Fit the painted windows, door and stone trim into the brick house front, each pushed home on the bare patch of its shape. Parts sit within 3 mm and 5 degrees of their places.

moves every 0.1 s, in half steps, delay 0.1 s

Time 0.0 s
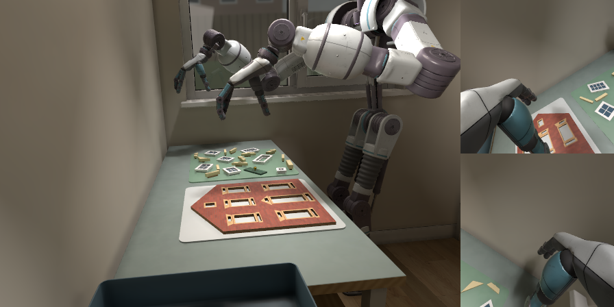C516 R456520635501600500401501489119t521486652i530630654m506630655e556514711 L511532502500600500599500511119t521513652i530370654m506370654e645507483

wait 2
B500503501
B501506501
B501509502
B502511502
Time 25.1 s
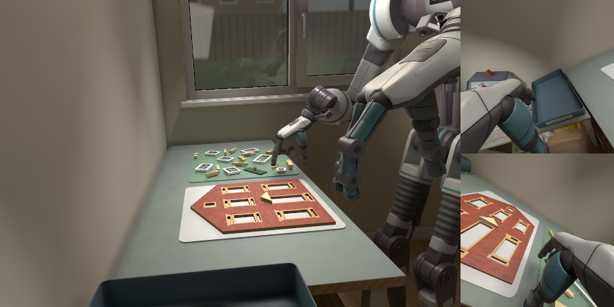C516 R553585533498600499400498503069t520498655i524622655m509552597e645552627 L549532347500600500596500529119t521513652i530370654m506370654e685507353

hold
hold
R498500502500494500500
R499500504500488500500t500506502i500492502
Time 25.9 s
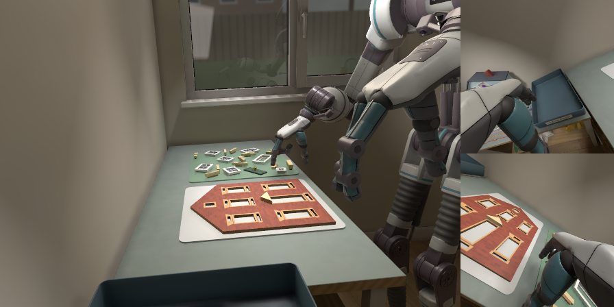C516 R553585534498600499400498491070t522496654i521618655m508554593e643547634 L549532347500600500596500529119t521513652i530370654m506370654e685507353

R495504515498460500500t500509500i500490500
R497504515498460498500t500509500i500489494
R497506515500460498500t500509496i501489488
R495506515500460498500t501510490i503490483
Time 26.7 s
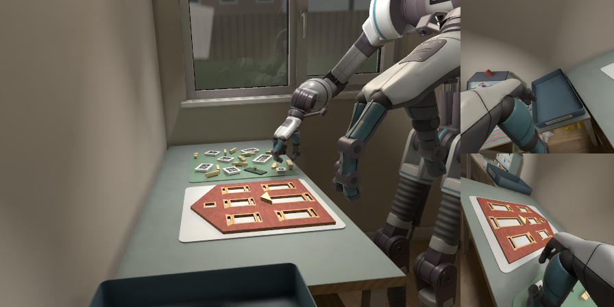C516 R551587540499600499420498440031t524521639i525590635m508554593e630520656 L549532347500600500596500529119t521513652i530370654m506370654e685507353

R493504516500460498500t500509497i501495500
R493504516498462498500t500508499i500495500
R494504518498462498500t500506500
R496504517500460498500t500501500i500498500
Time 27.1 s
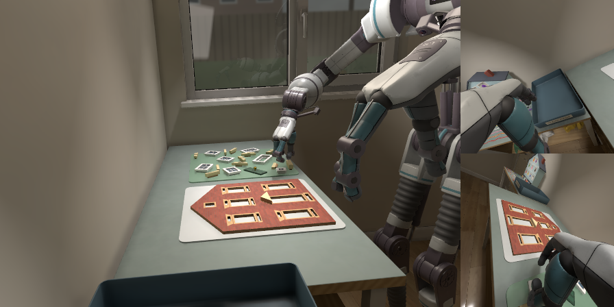C516 R550588544500600499442499418016t524532633i526582635m508554593e620504662 L549532347500600500596500529119t521513652i530370654m506370654e684507353

R496504517500460500500t500501500
R493504516500462500500t500502500
R495504515500462498500t500500499i500498499
R495504515500460498500t501503498i501496498m501500497
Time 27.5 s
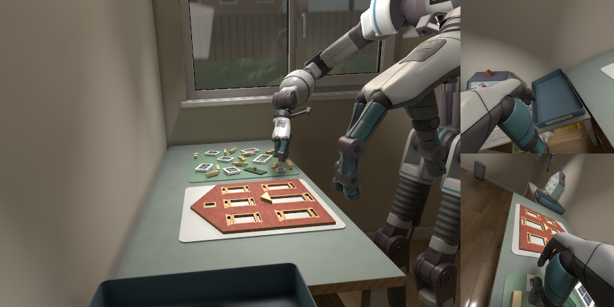C516 R549589547499600499464499407014t524534633i526581636m508554593e615498663 L549532347500600500596500529119t521513652i530370654m506370654e684507353

R495504515500460500500t501500500i500499500m501500500
R495504515500462500500t500502500i500499500m500500499
R493504516502462500500t500500501i500502501m500500501
R495504515502460498500
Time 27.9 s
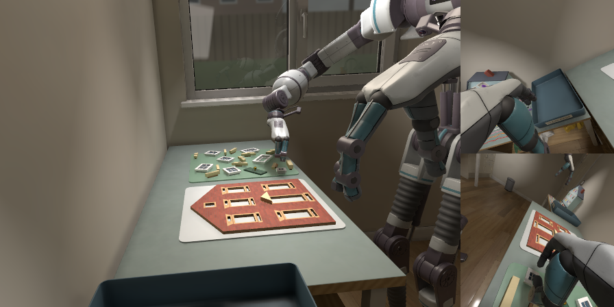C516 R548589550500600498491498400011t525535633i526579635m509554592e611497662 L549532347500600500596500529119t521513652i530370654m506370654e685507353

R495504513502460500500m500500501
R495504513500460500500
R495504515500460500500
R495504515502462500500
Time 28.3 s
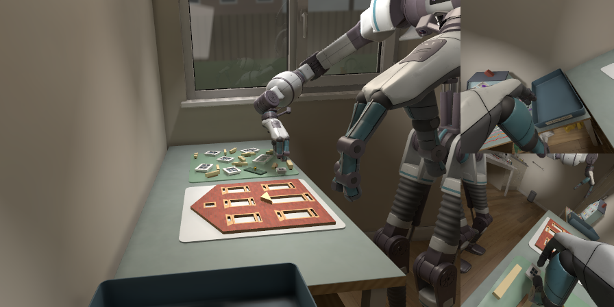C516 R547590553500600499519499402011t524536633i526580635m509554593e608501659 L549532347500600500596500529119t521513652i530370654m506370654e685507353

R495504515502462500500
R495504515502462500500
R493502516502460500500
R495502515502460500500
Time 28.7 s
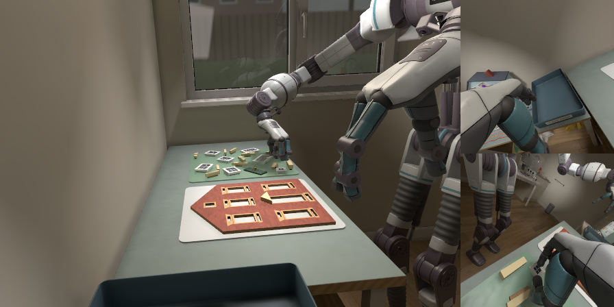C516 R546591556500600498545499411011t524536633i526580635m509554593e604504655 L549532347500600500596500529119t521513652i530370654m506370654e685507353

R495502515502462500500
R495504515502462500500
R495504515502462500500e472508477
R495502513502460500500e472506477
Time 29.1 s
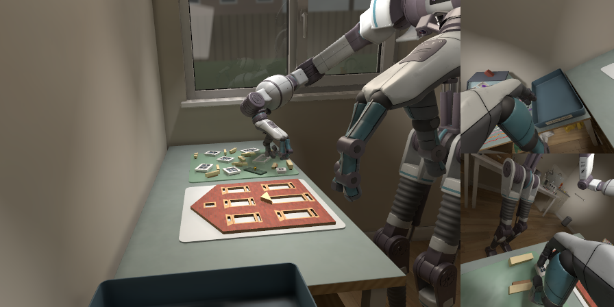C516 R545591560500600499568499427011t524536633i526580635m509554593e600507651 L549532347500600500596500529119t521513652i530370654m506370654e685507353

R495502515502460500500
R495504513502462500500
R495506515502462502500
R495506515502462502500
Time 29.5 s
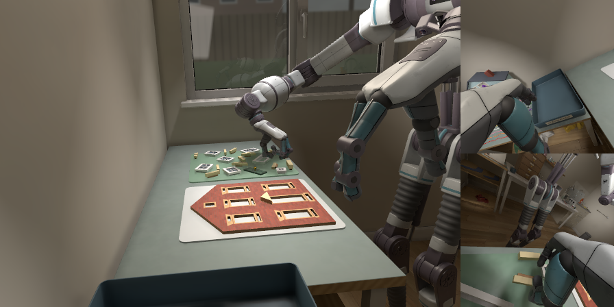C516 R544592563501600499586499448011t524536633i526580635m509554593e595508647 L549532347500600500596500529119t521513652i530370654m506370654e685507353

R497504513502466500500
R498508511502472500500
R497510507502482500500
R499512504502490500500
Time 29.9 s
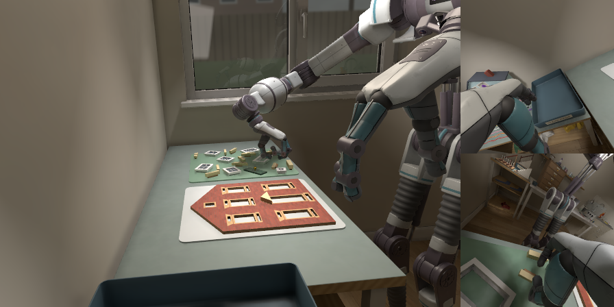C516 R544593565501600499596499470011t524536633i526580635m509554593e592509643 L549532347500600500596500529119t521513652i530370654m506370654e685507353

hold
R500502500
hold
hold
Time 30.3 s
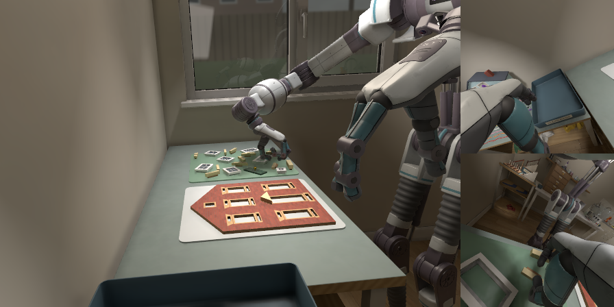C516 R544594566501600500597499475011t524536633i526580635m509554593e591510642 L549532347500600500596500529119t521513652i530370654m506370654e685507353

L500500500
hold
hold
hold
hold
R502502500
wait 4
R500504500
R500510500500502500500
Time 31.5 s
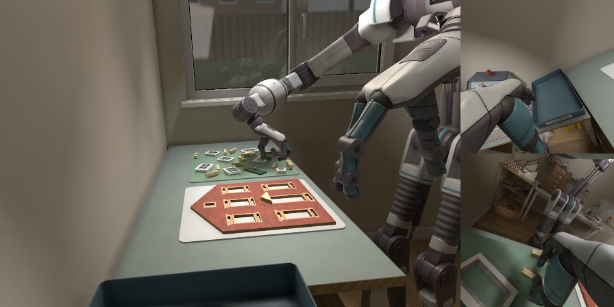C516 R544595566501600500597499475011t524536633i526580635m509554593e592510642 L549532347500600500596500529119t521513652i530370654m506370654e685507353

R502514500500504500500
R502512500
R502512502500502500500
R502512502
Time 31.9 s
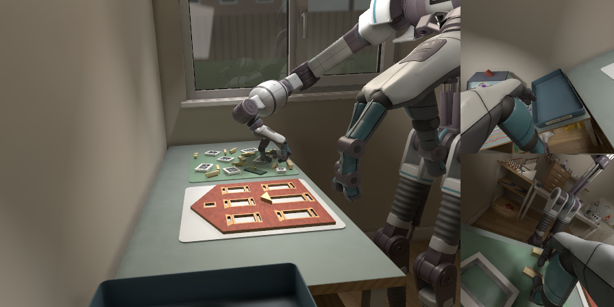C516 R544597566501600500596499473011t524536633i526580635m509554593e592511642 L549532347500600500596500529119t521513652i530370654m506370654e685507353

R500512500
R500512498
R500512500
R500512500
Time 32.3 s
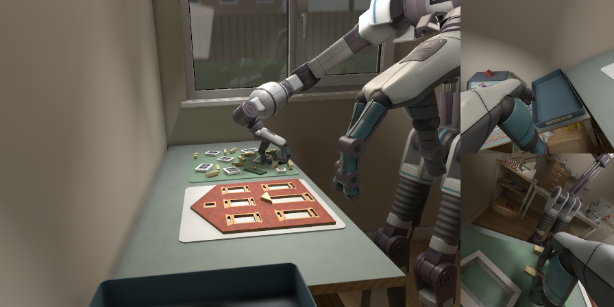C516 R544599566501600500596499472011t524536633i526580635m509554593e592512641 L549532347500600500596500529119t521513652i530370654m506370654e685507353

R498510500
R500510500
R500508500
R500506500
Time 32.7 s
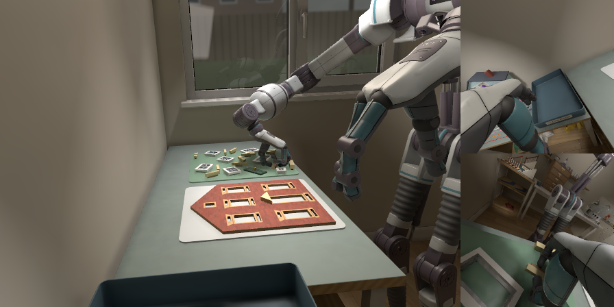C516 R544601566501600500596499473011t524536633i526580635m509554593e592513641 L549532347500600500596500529119t521513652i530370654m506370654e685507353

R500498500
Ri499501501
hold
hold
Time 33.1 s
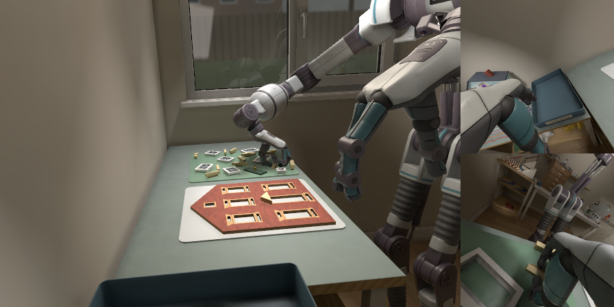C516 R544601566501600500596499473012t524536633i526580635m509554593e592513641 L549532347500600500596500529119t521513652i530370654m506370654e685507353

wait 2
Rt500503500i501497500
Rt500505500i501495500
Ri501495500
Ri500495500
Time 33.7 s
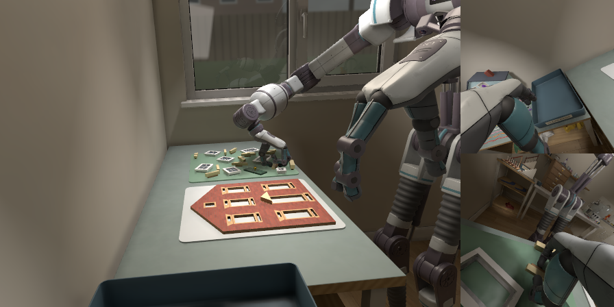C516 R544601566501600500596499473008t524538633i527578636m509554593e592513641 L549532347500600500596500529119t521513652i530370654m506370654e685507353

Rt500498499i500499499
Rt500501498i500497498m500500496
hold
Rt500504499i500497499m500500496
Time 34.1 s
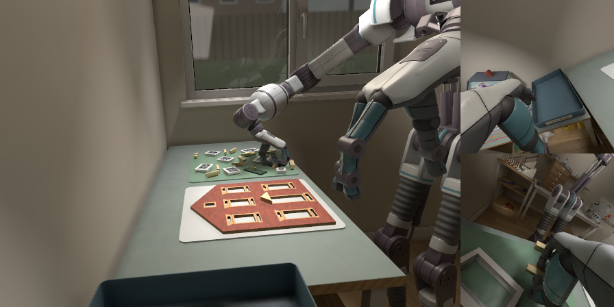C516 R544601566501600500596499473007t524538633i526576635m509554592e592513641 L549532347500600500596500529119t521513652i530370654m506370654e685507353

Rm500500496
R500502500m500500496
Ri500497499m500500496
Rm500500496
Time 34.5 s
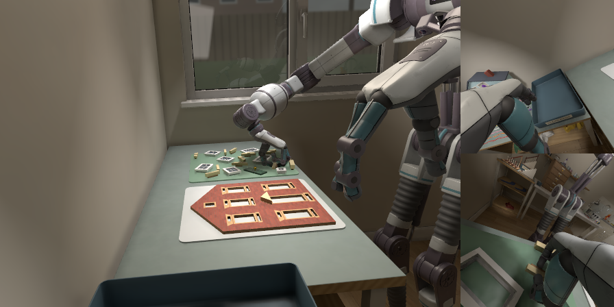C516 R544601566501600500596499472006t524539632i526576635m509554586e592513641 L549532347500600500596500529119t521513652i530370654m506370654e685507353

Rm500500496
hold
hold
hold
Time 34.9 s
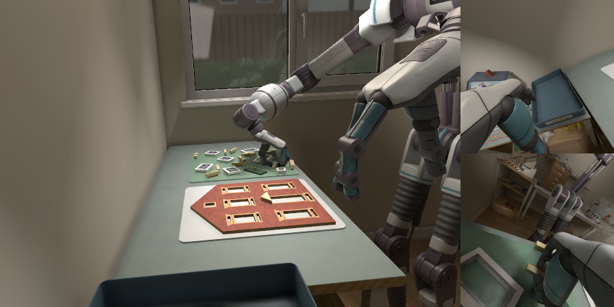C516 R544601566501600500596499472006t524539632i527575635m509554581e592513641 L549532347500600500596500529119t521513652i530370654m506370654e685507353

hold
R500500500
hold
hold
R500484500
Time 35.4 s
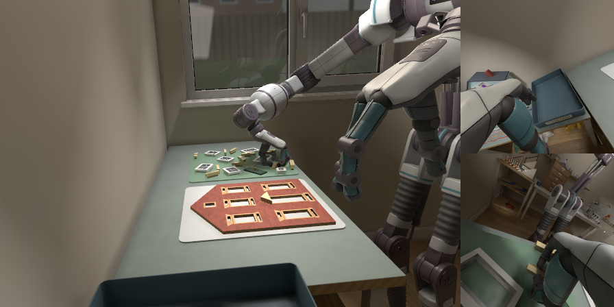C516 R544601566501600500596499472006t524539633i527575635m509554581e592513641 L549532347500600500596500529119t521513652i530370654m506370654e685507353

R502468498
R502456483500502500500
R509458465
R514470442500502500500
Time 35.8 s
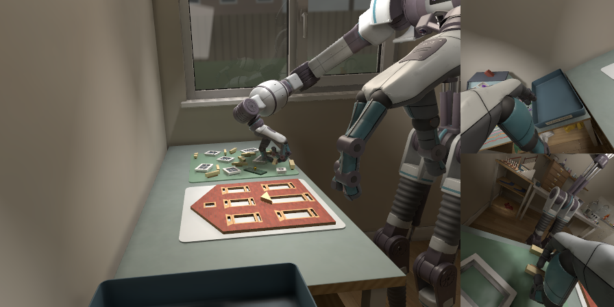C516 R545595564501600500596499472006t524539633i526575635m509554581e592511642 L549532347500600500596500529119t521513652i530370654m506370654e685507353

R517486427502504500500
R515506431
R513516446500502500500
R507520468
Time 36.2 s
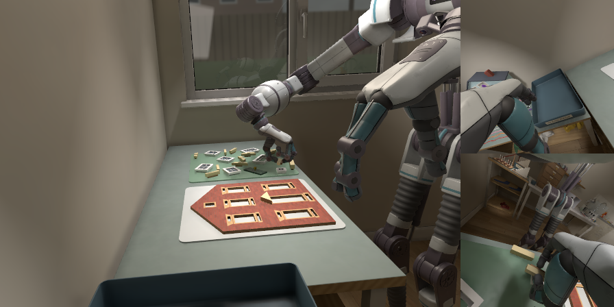C516 R548593551501600501595500470006t524539633i526575635m509554581e589515637 L549532346500600500596500529119t521513652i530370654m506370654e685507353

R503518487
R500512498
hold
hold
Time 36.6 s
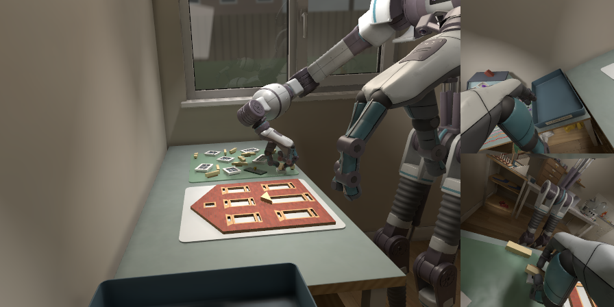C516 R548596548500600501595500470006t524539633i526575635m509554581e589518634 L549532347500600500596500529119t521513652i530370654m506370654e684507353

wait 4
R500502500
R500506500
R502508500500500498500
R502506500
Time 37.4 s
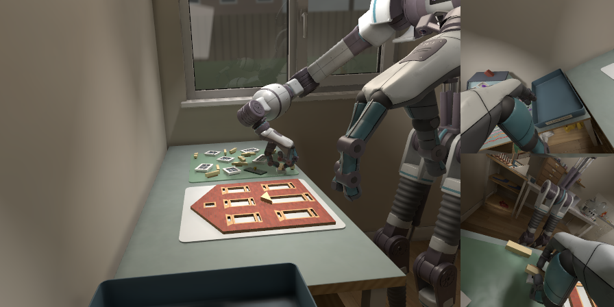C516 R548596548500600501595500470006t524539633i526575635m509554581e589518634 L549532347500600500596500529119t521513652i530370654m506370654e685507353

R500504500
R500506500
R500506500
R500498500
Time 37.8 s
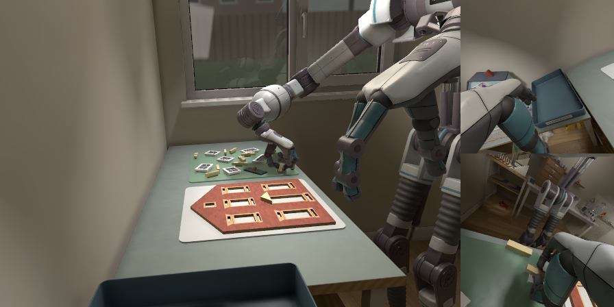C516 R548597547501600500595499470006t524539633i527575635m509554581e589519633 L549532347500600500596500529119t521513652i530370654m506370654e685507353

hold
hold
hold
hold
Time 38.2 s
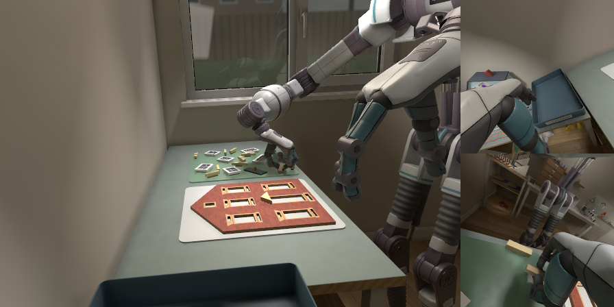C516 R548597547501600500595499470006t524539633i527575635m509554581e589519634 L549532347500600500596500529119t521513652i530370654m506370654e685507353

hold
R500498500t500502500i500498500
Rt500499500i500499500
Ri500501500
hold
Rt500499500i500502500
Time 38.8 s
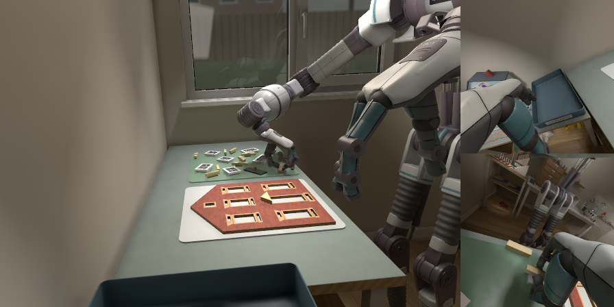C516 R548597547501600500595499470007t524538633i526575635m509554581e589519634 L549532347500600500596500529119t521513652i530370654m506370654e685507353

Rt500497500i499505500m500500503
Rt500495500i499507500m500500507
R500498500m500500508
R500494500m500500507
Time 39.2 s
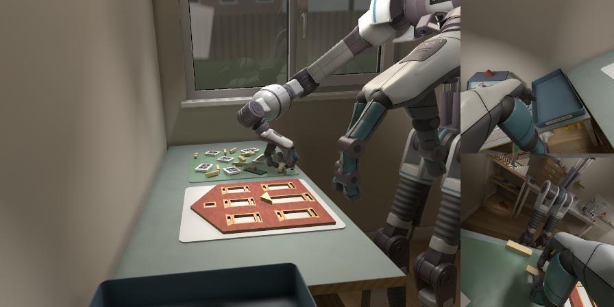C516 R548597548501600500595499470012t524535633i526580635m509554584e589519634 L549532347500600500596500529119t521513652i530370654m506370654e685507353

R500486500m500500505
R500474500
R500462500
R500454500
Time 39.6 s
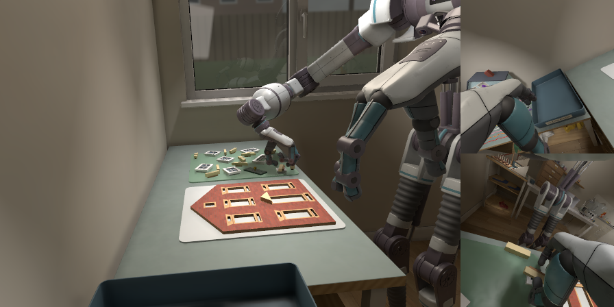C516 R548594547501600500595499470016t524533633i525583635m509554592e589518634 L549532347500600500596500529119t521513652i530370654m506370654e685507353

R500456500
R500472500
hold
hold
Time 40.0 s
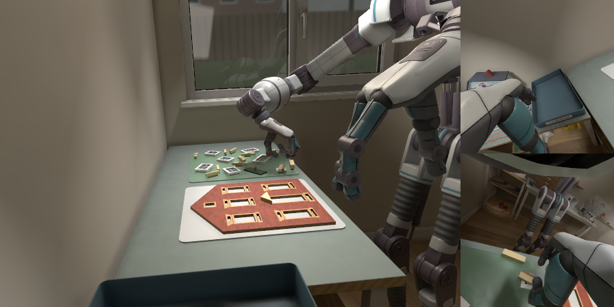C516 R548586547501600500595499470016t524533633i525583635m509554592e588515636 L549532347500600500596500529119t521513652i530370654m506370654e685507353

R500500500
hold
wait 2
R500498500
hold
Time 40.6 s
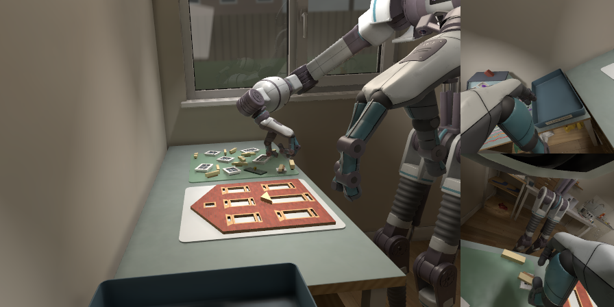C516 R548586548501600500595499470016t524533633i525583635m509554592e588515636 L549532347500600500596500529119t521513652i530370654m506370654e685507353

R500496500
hold
R500498500
hold
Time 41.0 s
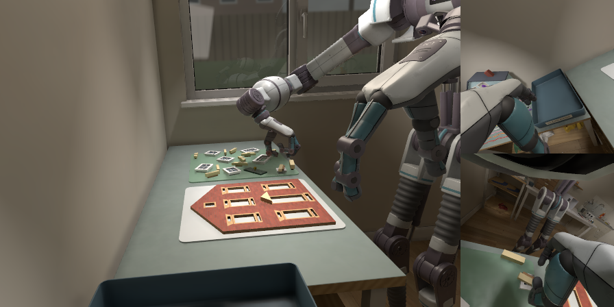C516 R548585547501600500595499470016t524533633i525583635m509554592e588515636 L549532347500600500596500529119t521513652i530370654m506370654e685507353

hold
Rt501500502i500501502
Rt501492511i498511512
Rt501479519i496528519
Rt501462517i496538514
Rt498465509i499532505
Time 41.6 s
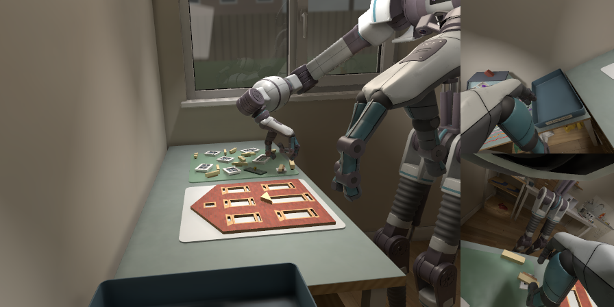C516 R548585547501600500595499470040t525519648i522604653m509554592e588515636 L549532347500600500596500529119t521513652i530370654m506370654e685507353

Rt498476501i500515500
Rt497490499i501507499
Rt498495498
Rt499498499
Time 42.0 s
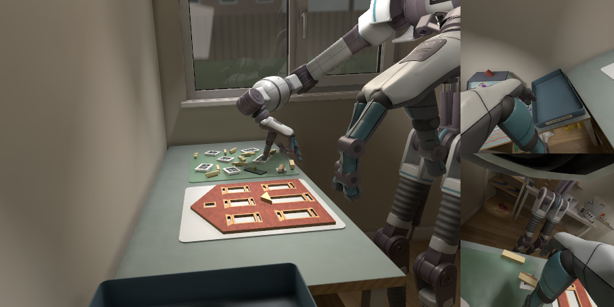C516 R548585547501600500595499470083t522488652i522628653m509554592e588515636 L549532347500600500596500529119t521513652i530370654m506370654e685507353

R500498500500504500500i500501500
R500498500504508499500
R498498500507516496500t500507502i500497501
R498500498511524495500t499510502i499494502
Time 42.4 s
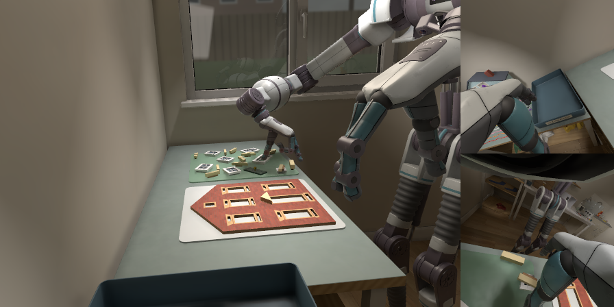C516 R548585548502600502594499466084t522487652i522628653m509554592e588514636 L549532347500600500596500529119t521513652i530370654m506370654e685507353

R497500497511526495500t499513501i499492501
R497502497511524493500t500510500i500490500
R498500498509522494500i500490500
R496500501509520494500i500491500
